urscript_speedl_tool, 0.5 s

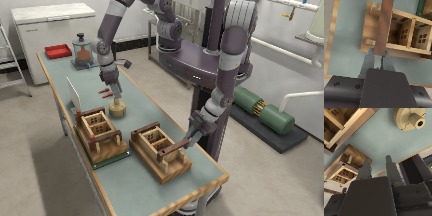R -177 582 925, 24 97 2, -6 -1 100, 34. L 129 654 698, -47 87 -14, -56 -17 81, 19. Base. Camera 782, 2 58 81, 100 -3 0

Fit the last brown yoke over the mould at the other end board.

speedl(in_tool([0.000, 0.000, 0.000, 0.00, 0.00, 0.00]), a=5) # right
rq_move(163) # right
speedl(in_tool([-0.011, -0.004, 0.021, 0.01, 0.00, 0.00]), a=5) # left
rq_move(230) # left
set_base([0.000, 0.000, 0.000])
